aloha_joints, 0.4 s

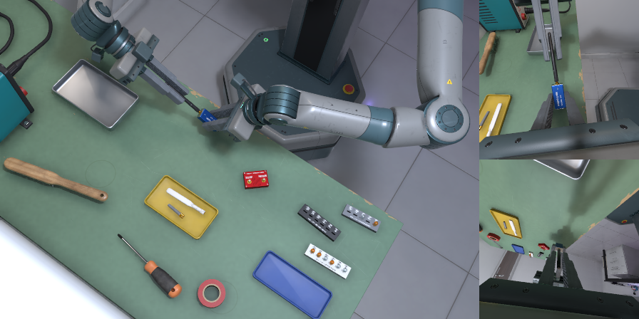R joints 57 32 -47 88 103 -81 -61, 633 -65 120, -13 78 -62, -97 -22 -7, 16. L joints 70 36 -77 103 86 -58 -18, 619 19 63, 10 -61 -79, -99 -17 0, 27. Torso joints 653. Camera 1090 346 1156, -36 -18 -92, -57 82 6
[1.224, 0.629, -1.342, 1.803, 1.494, -1.014, -0.319, 0.21, 0.994, 0.566, -0.820, 1.538, 1.803, -1.410, -1.058, 0.13, 0.653]

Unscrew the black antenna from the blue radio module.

[1.224, 0.629, -1.342, 1.803, 1.494, -1.014, -0.319, 0.00, 1.037, 0.592, -0.888, 1.530, 1.855, -1.375, -0.086, 0.13, 0.653]
